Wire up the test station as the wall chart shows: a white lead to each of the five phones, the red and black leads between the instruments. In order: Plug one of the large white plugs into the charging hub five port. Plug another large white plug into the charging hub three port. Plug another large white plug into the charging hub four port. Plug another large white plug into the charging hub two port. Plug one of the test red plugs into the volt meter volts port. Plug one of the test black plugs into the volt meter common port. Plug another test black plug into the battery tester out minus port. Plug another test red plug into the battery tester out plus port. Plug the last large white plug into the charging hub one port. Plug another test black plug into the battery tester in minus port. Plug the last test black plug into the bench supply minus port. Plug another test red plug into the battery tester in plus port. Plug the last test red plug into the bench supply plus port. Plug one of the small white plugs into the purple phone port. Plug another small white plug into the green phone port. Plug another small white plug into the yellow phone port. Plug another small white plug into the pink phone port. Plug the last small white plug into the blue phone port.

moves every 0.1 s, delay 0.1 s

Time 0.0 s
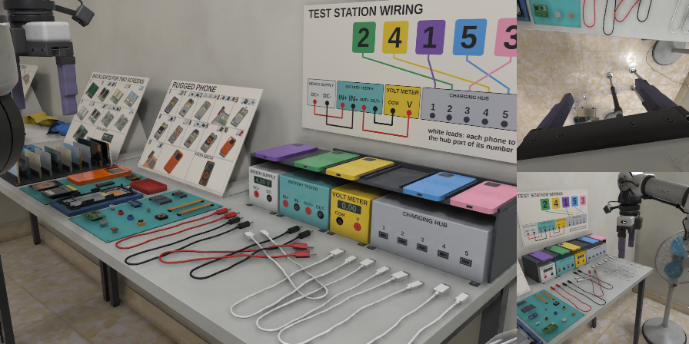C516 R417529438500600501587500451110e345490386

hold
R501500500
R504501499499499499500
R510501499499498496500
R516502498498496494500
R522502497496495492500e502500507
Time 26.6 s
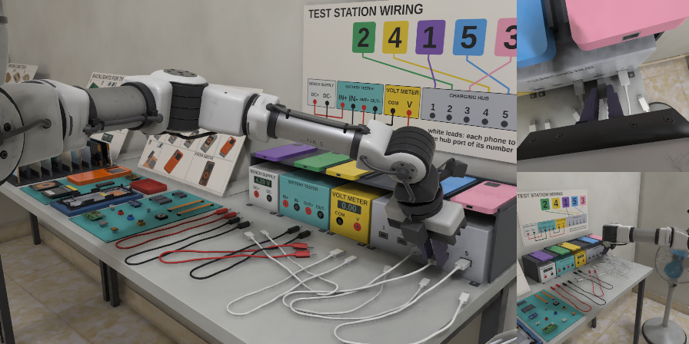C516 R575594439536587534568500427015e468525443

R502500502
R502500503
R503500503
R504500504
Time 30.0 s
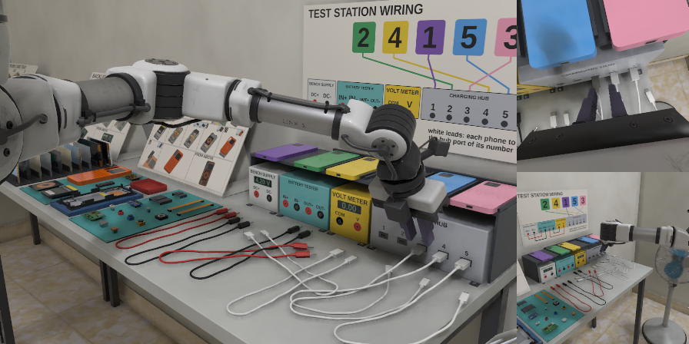C516 R565585445537586535568500427022e457521448

R458498523e459489511
R457502523e457495509
R458506522500499501500e457501507
R463509520e464502504
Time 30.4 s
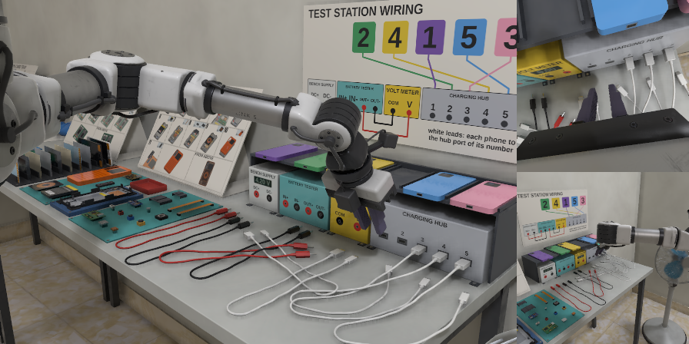C516 R547586455537586535569500427022e438518452

R470513517e470504503
R478514513
R487511508
R494509503
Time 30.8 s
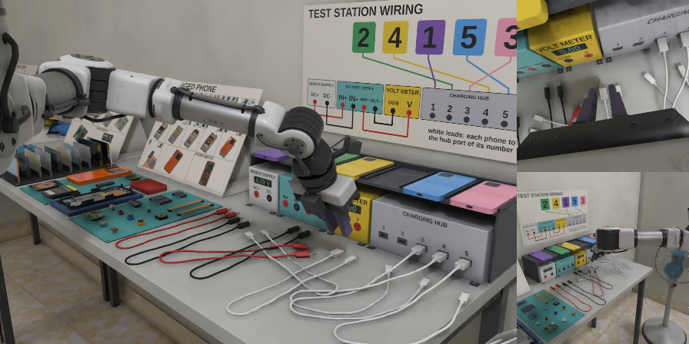C516 R537591461536586535569500427022e428521453

R498503501
hold
hold
hold
R501503500499500501500
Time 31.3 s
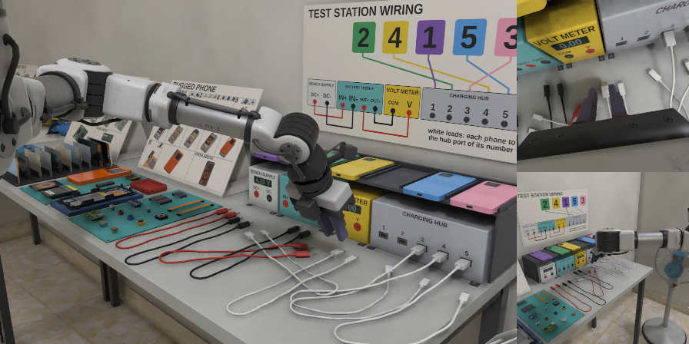C516 R536592461536586535569500427022e427521453

R500507499498501501500
R500512499498501502500
R500515500498501502500
R500515499498501501500
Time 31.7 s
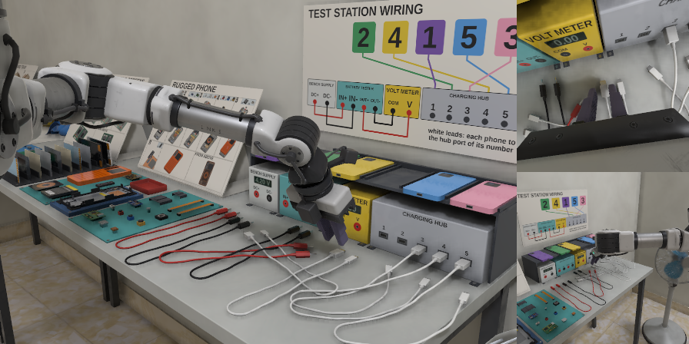C516 R536596461535588533568500427022e429524453

R500513499
R500509500
R500505500
R500502500
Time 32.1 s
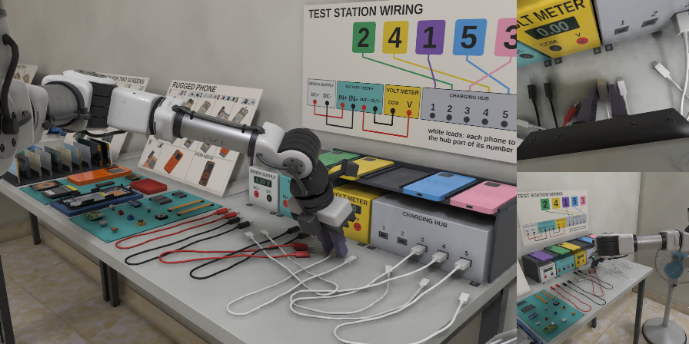C516 R536601460534589531568500426022e429526453

hold
hold
R500500500500500500478
hold
hold
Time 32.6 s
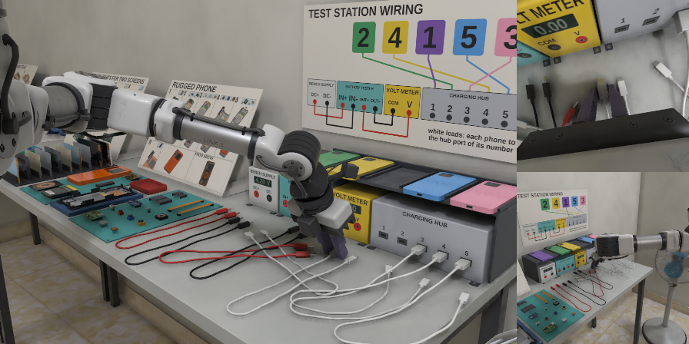C516 R536601460534589531568500426016e429527453

hold
hold
hold
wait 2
R500497500e502496500
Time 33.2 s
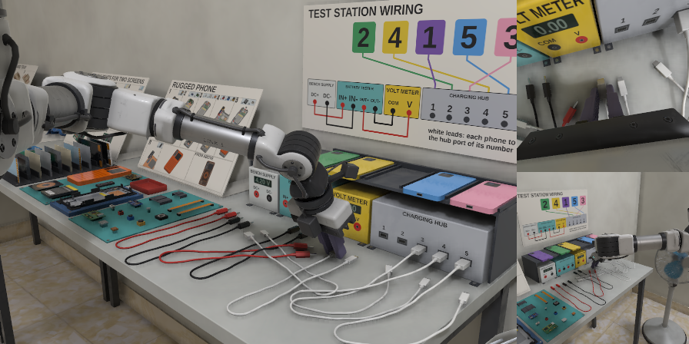C516 R536601460534589531568500426015e429527453

R500494500e502494500
R502489499e503493500
R506484498e504491501
R513479496e511488501
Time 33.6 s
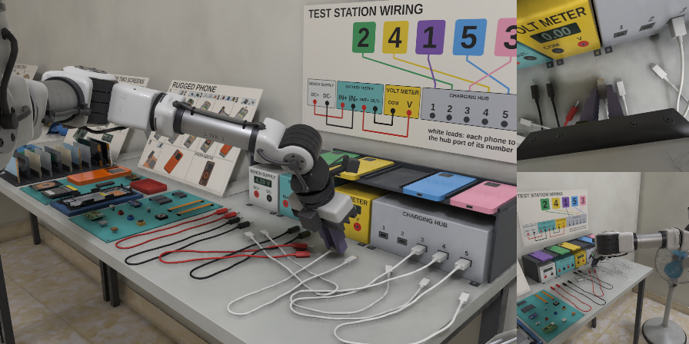C516 R537596460534589531568500426015e430523453

R520477494501500500500
R529479492501500499500
R535488489501500498500
R536498489501499498500e535501495
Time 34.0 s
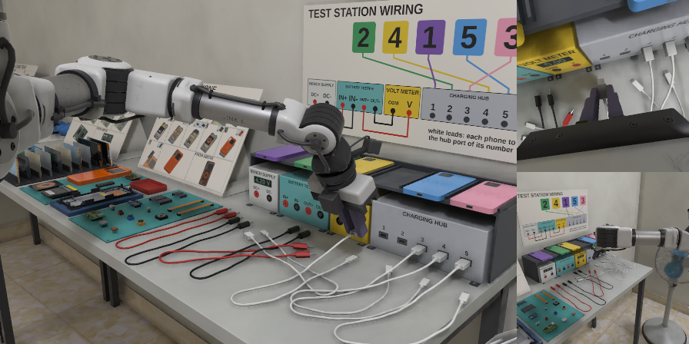C516 R549588456536588532568499426015e440521452

R533507491502499499500
R525512494
R516513497
R509509500500500499500
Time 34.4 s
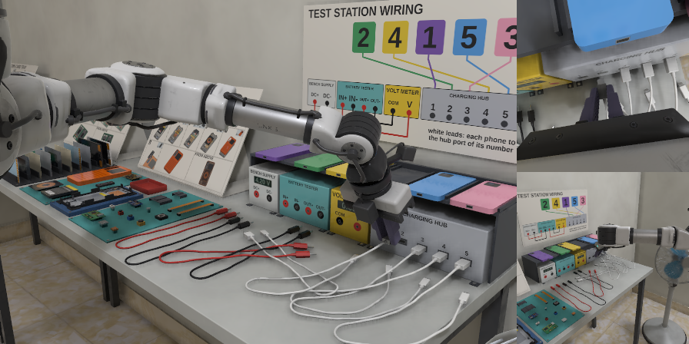C516 R560593453536587534568500427015e452523449

R504505501
hold
R500501500
hold
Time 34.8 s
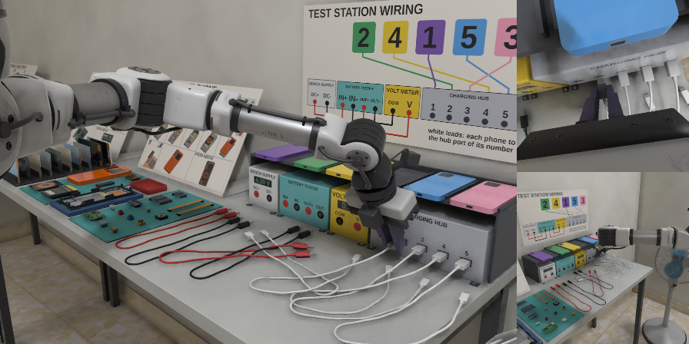C516 R561594454536587534568500427015e452525449

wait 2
R501501501
R502501503
R502501503
R503500503501500500500
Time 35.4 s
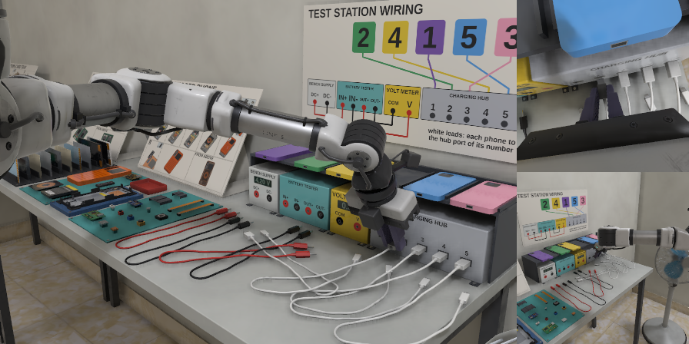C516 R562594454536587534568500427015e453525449

R504500504
R504500504
R505500505
R506500506
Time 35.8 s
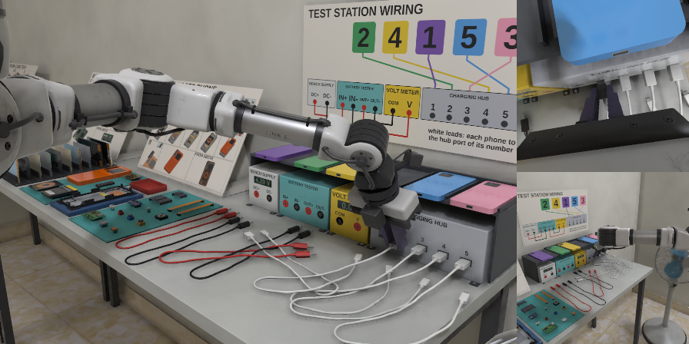C516 R563594455536587534568501427015e454525448

R506500506
R506500506
R504500504
hold
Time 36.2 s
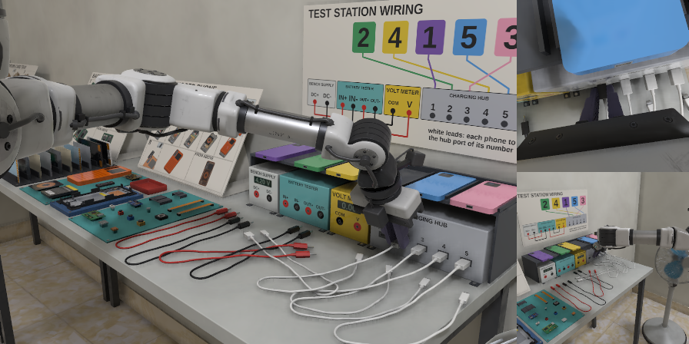C516 R564594456535587534568501427015e455525448

hold
R503500503
R501500502
R500500500e497496501
R499500499
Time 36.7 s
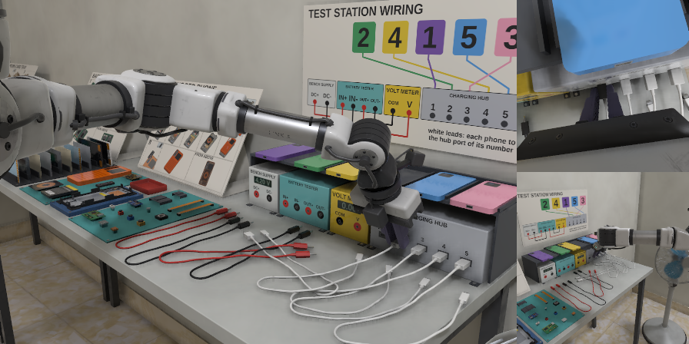C516 R564594456536587534568500427015e455525448

hold
hold
R499500499500500500510
R499500499500500500504
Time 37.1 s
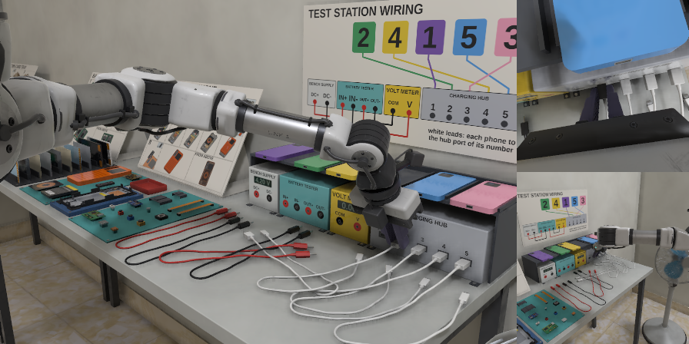C516 R564594456537586535568500427015e454525448

R499499499
R499497499
R498495499
R494491498500501500500
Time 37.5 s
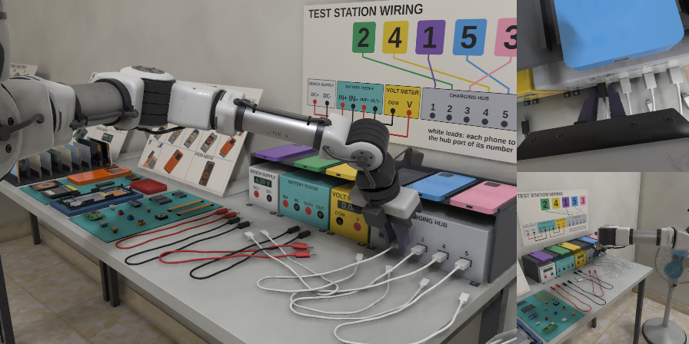C516 R563593456537586535568500427019e454524448

R490486497500502500500
R483484500500505500500
R476485503499509500500
R467489508499514500500
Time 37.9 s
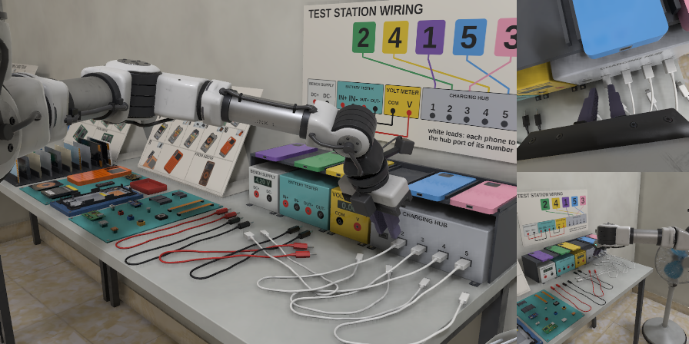C516 R556587456539586531562500422019e444521451

R461493512500517500500
R458497514500518500500
R458500514500519500500
R458503514500519500500
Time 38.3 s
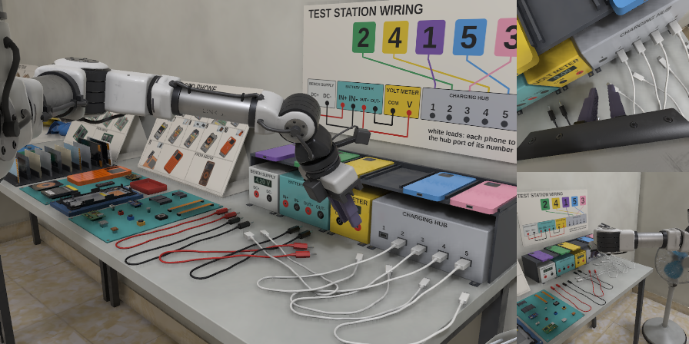C516 R538585462547586520539500408019e421521453

R459506514500518501500
R464511512500515501500
R471514510500512500500e475494495
R481514507500509500500
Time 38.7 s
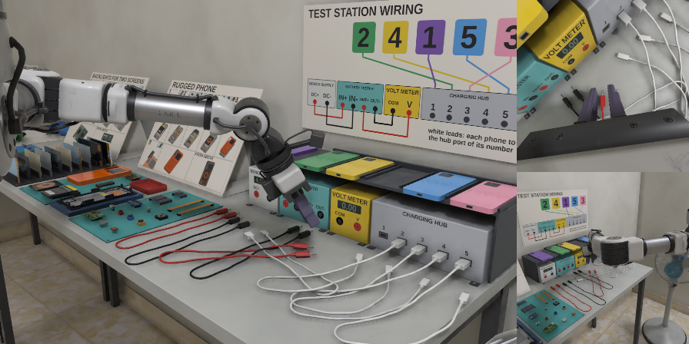C516 R523589467550586509517500401019e405522450

R489510504500505500500
R496506501
hold
R500500500
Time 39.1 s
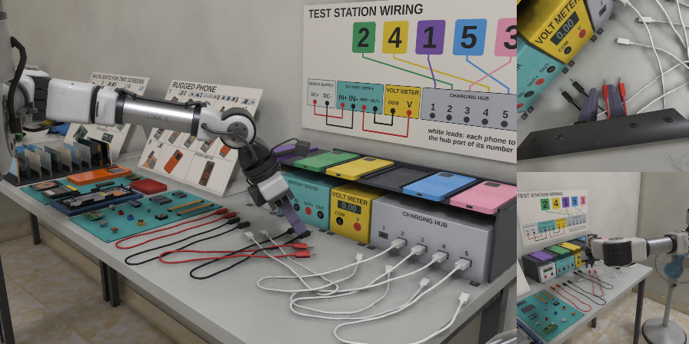C516 R520592468550586506512500401019e403523450

hold
hold
R500502500500502502500
R500504499499503504500
R500507499499504507500
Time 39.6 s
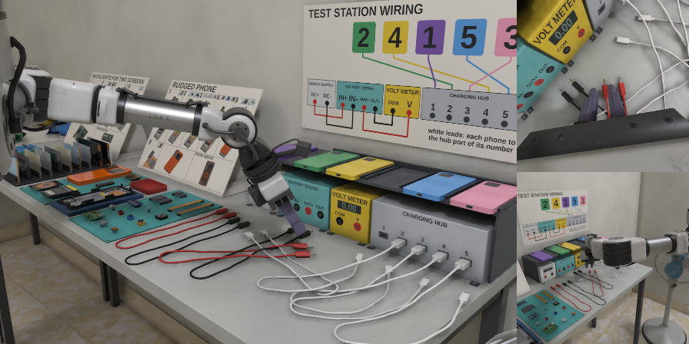C516 R520593468548588505510500401019e404523450

R500510499499506508500
R500511499499505507500
R500511499500503505500
R500510500
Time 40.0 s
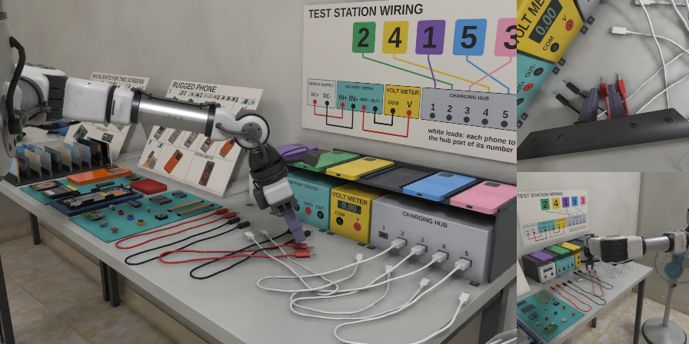C516 R520597468539592501503500400019e410523451

R500510500e502501502
R500507500
R500504500
hold
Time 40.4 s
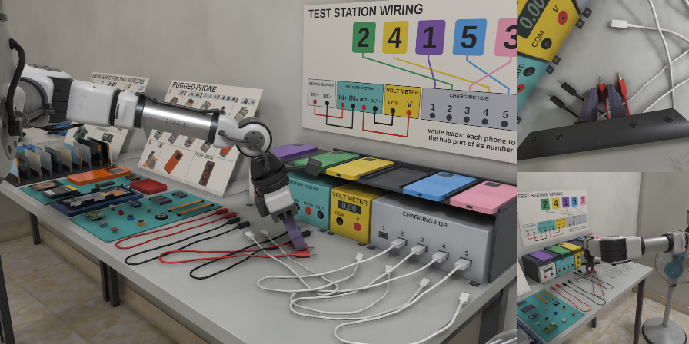C516 R520601467538592501503500400019e411524451

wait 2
R500500501500500500481
hold
R500500500
hold
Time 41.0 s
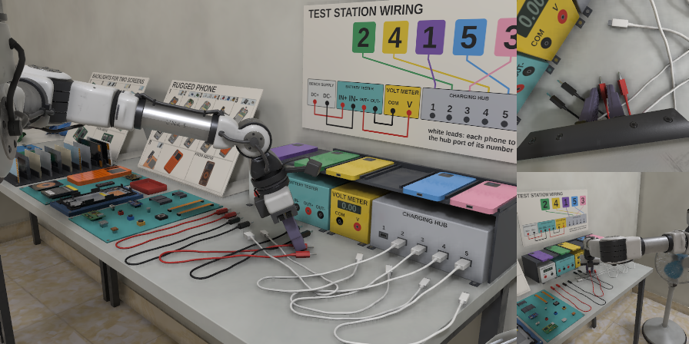C516 R520601468538592501503500400012e411524451

hold
hold
R500499500
R500496500
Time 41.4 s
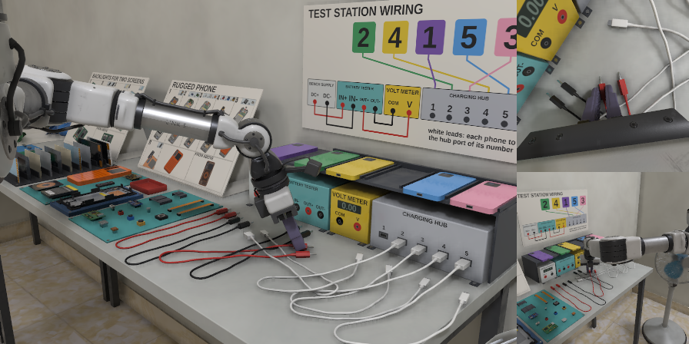C516 R520601468538592501503500400011e411524451

R501491500500499500500
R503486500500498500500
R507482500500494499500
R511480501500490498500
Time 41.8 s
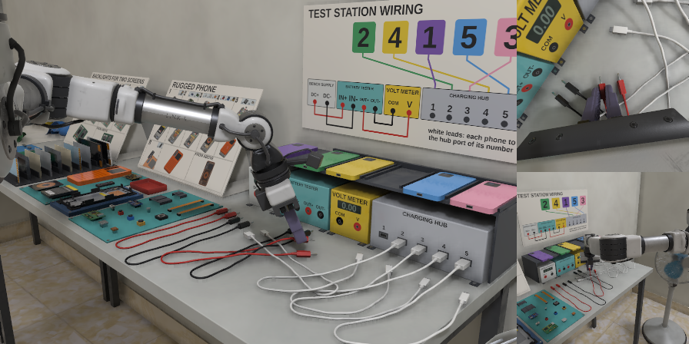C516 R521595468539592503508500400011e411521451

R515481502500487498500
R518484502501484497500e514488502
R519489502501482497500e516489502
R519494502501482497500e518493502
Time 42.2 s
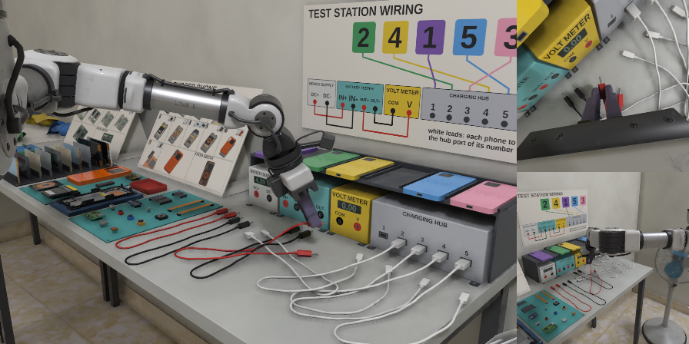C516 R529588469540591513531500405011e416516452

R520498503501482497500e520498502
R520500503502482497500e520498501
R519505502502483497500
R518508502502484497500
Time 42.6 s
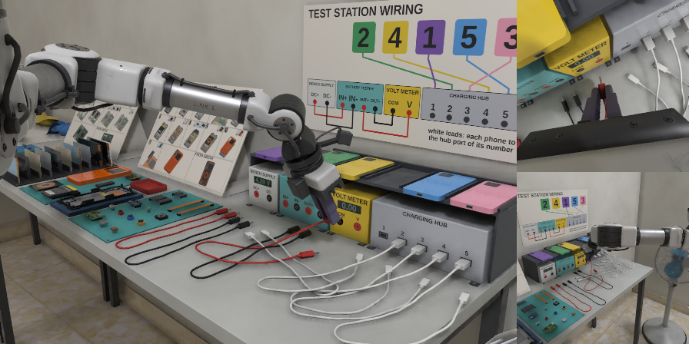C516 R537589469539588526555500416011e426516453

R515510503502486497500
R512513503502489498500
R508512502501493499500
R504509501
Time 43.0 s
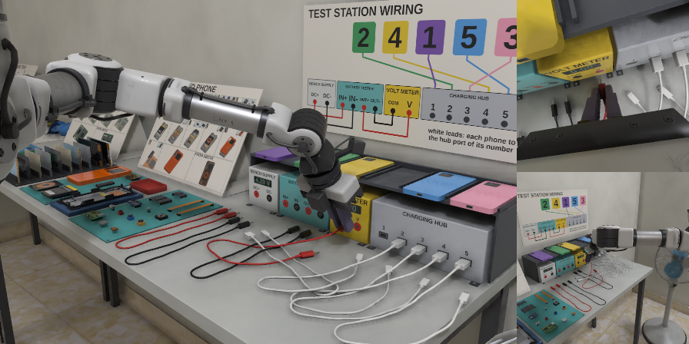C516 R543593470537587534568500427011e433520452

R502504501
hold
R500500500
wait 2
R501500501
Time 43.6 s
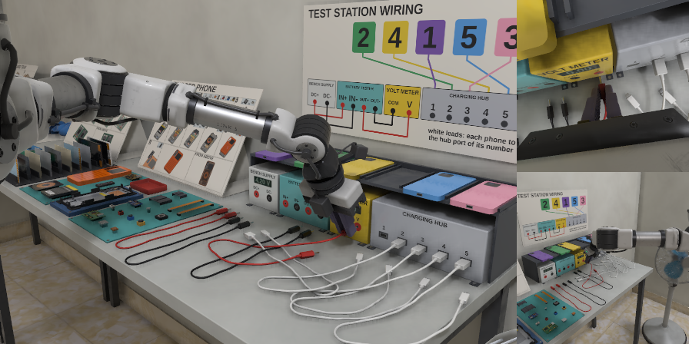C516 R543595471537586534568500427011e434521452

R502500502
R503500503
R503500503500499500500
R504500504
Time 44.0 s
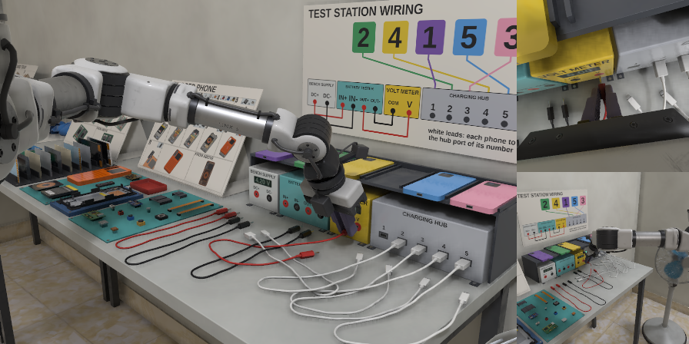C516 R544595472537586534568500427011e435521452

R504500504
R504500503
R505500504
R505500505
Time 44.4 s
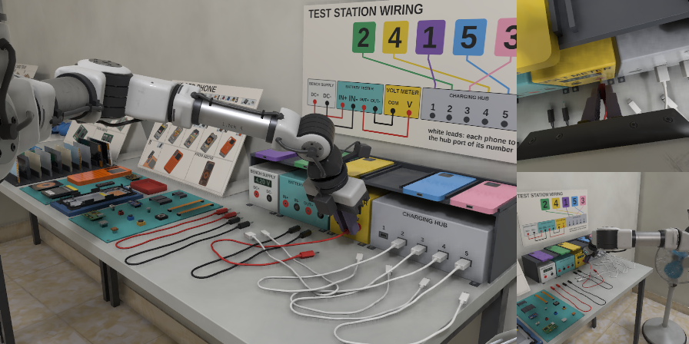C516 R545595473536587534569500427011e436522452

R505500505
R506500506
R507500506
R506500506
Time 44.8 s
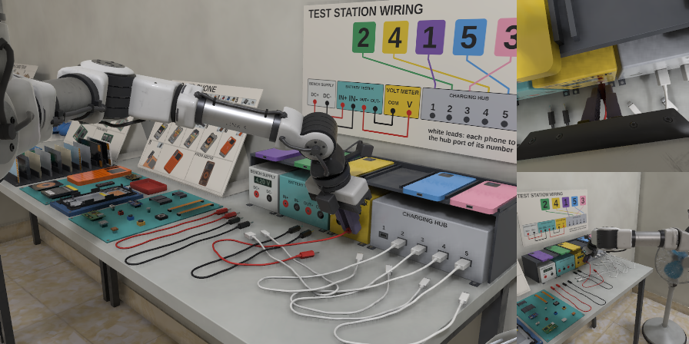C516 R546595474535587534569500427011e438522452

hold
hold
R503500503
R502500501
R500500500
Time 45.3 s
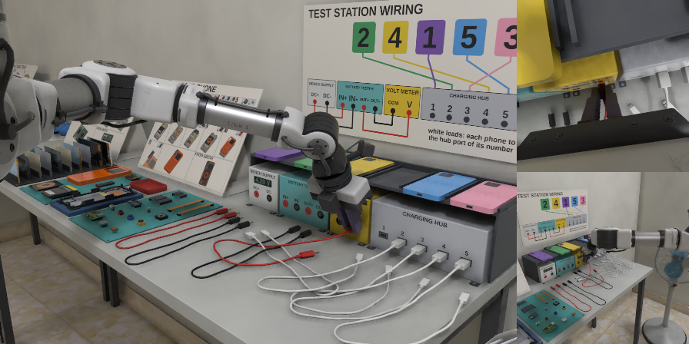C516 R547595474535587534569500427011e438522452

R499500499
hold
hold
R500500499500500500510
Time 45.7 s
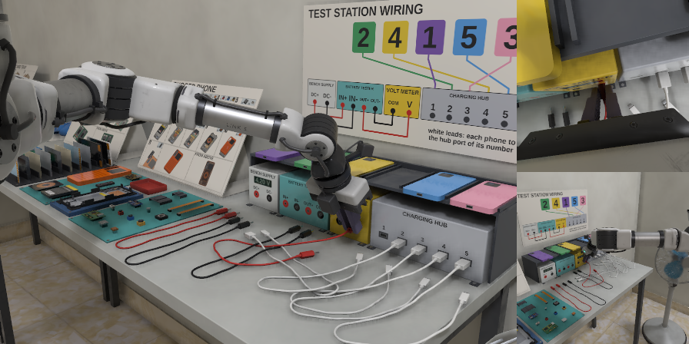C516 R547595474536586535569500427011e437523452

R499500499500500500507
hold
hold
hold
R500500500
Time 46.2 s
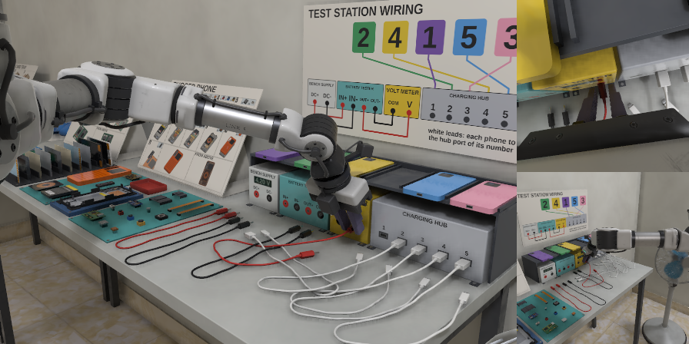C516 R546595474536586535569500427018e437523452

R500499500
R499497499
R496493498
R494489497
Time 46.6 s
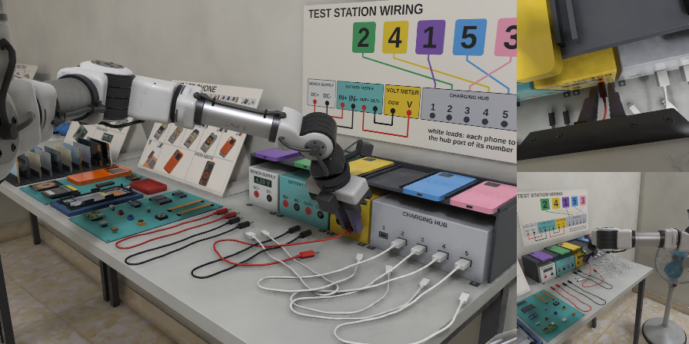C516 R546593474536586535569500427018e436522452

R489485500e490486501
R483483504
R475487510500499500500
R468495516
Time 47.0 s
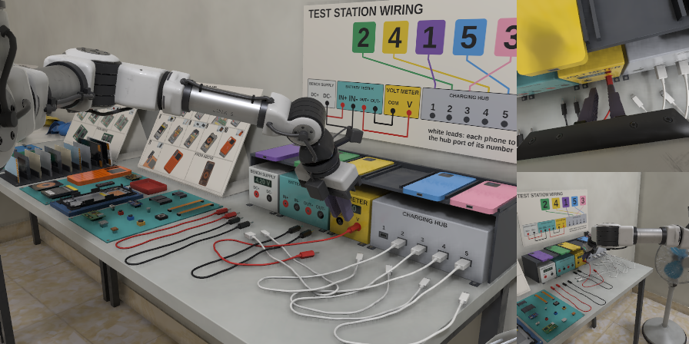C516 R538587475536586535569500428018e428517453

R467502519500499501500e470497498
R470510517e476499498
R478512513499499500500
R487510508
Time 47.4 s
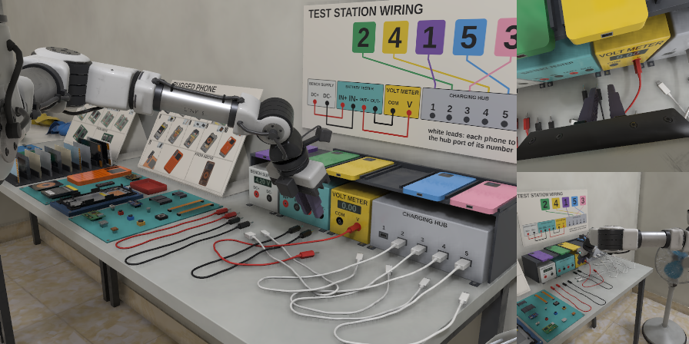C516 R526589483535587535570500429018e417517452

R493509503
hold
hold
R500500500
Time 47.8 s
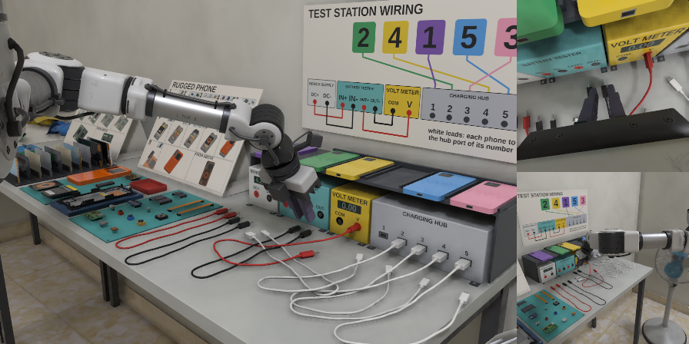C516 R524592484535587535570500429018e416519452

hold
R500502500
R500505500
R500510500501500500500
R500514500
R500515500
